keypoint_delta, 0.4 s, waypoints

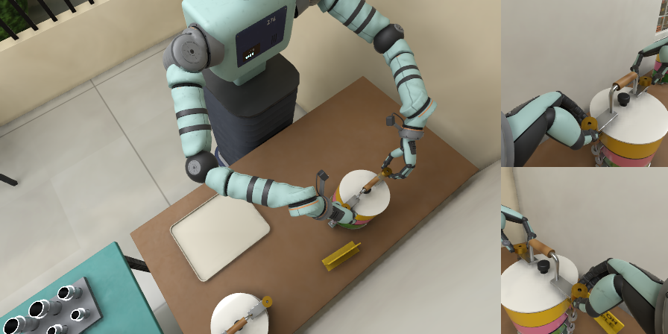R 233 818 241, 34 84 42, 77 0 -63, 17, tips 9 25 103, 18 55 105, 4 54 105. L 382 818 360, -49 84 -22, -41 0 91, 17, tips 13 -24 104, 13 -55 104, 3 -53 104. Base. Camera 1020, -5 90 43, 100 6 0

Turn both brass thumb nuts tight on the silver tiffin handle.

R497500503520500486494499503t513533483i499477490m500488495 L502500495504500497488500523t499466483i504524490m501507498 B500500500
